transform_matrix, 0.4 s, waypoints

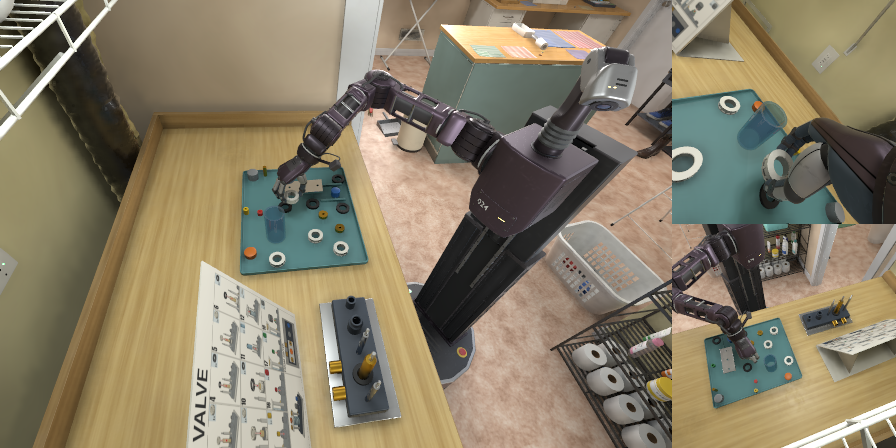R 527 -345 100, 0 0 -100, 99 -12 0, 35, tips 13 16 104, 20 63 105, 5 64 105, -8 35 47, -18 35 43. Base. Camera 812 218 723, -41 -51 -76, -84 54 9
matrix: 0.121 0.993 0.002 0.527 0.993 -0.121 -0.002 -0.345 -0.002 0.003 -1.000 0.100; gripper: 0.035; thumb: 0.013 0.016 0.104; index: 0.020 0.063 0.105; middle: 0.005 0.064 0.105; ring: -0.008 0.035 0.047; little: -0.018 0.035 0.043
base: 0.000 0.000 0.000

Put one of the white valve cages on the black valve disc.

matrix: -0.036 0.999 -0.008 0.516 0.999 0.036 -0.003 -0.244 -0.003 -0.008 -1.000 0.127; gripper: 0.021; thumb: 0.014 0.028 0.102; index: 0.019 0.057 0.105; middle: 0.005 0.058 0.104; ring: -0.008 0.036 0.047; little: -0.018 0.034 0.044
